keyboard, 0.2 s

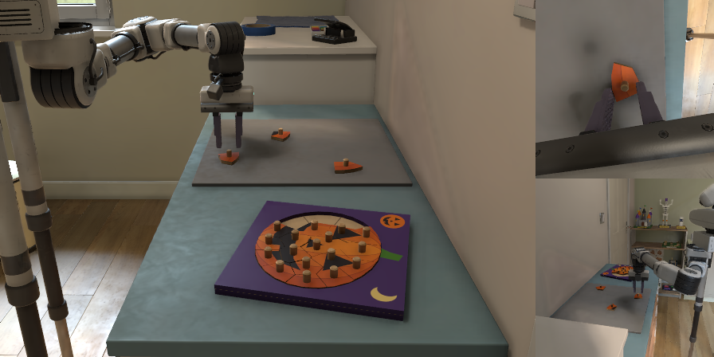R -91 398 1175, -1 100 0, -100 -1 -1, 32. Base. Camera 1229, 0 38 92, 100 1 0

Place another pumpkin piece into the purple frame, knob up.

> f12
